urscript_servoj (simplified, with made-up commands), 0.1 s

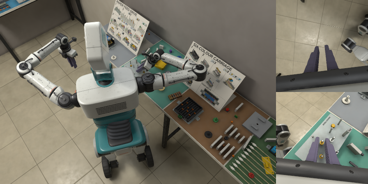R joints 81 96 -89 136 -82 49 -22, 363 -243 862, 33 51 -79, 84 -55 0, 19. L joints 115 44 -106 98 108 -89 8, 470 220 937, 0 -1 -100, -69 -73 0, 19. Torso joints 274. Base. Camera -719 -54 2150, 56 -9 -82, -23 -97 -6
right: servoj([1.4176, 1.6779, -1.5524, 2.3781, -1.4280, 0.8472, -0.3874])
right: rq_move(217)
left: servoj([2.0035, 0.7689, -1.8494, 1.7041, 1.8819, -1.5573, 0.1353])
left: rq_move(217)
set_torso([0.274])
set_base([0.000, 0.000, 0.0000])

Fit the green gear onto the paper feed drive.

right: servoj([1.4628, 1.6845, -1.4799, 2.3840, -1.3581, 0.9312, -0.3691])
set_base([0.000, 0.000, 0.0004])
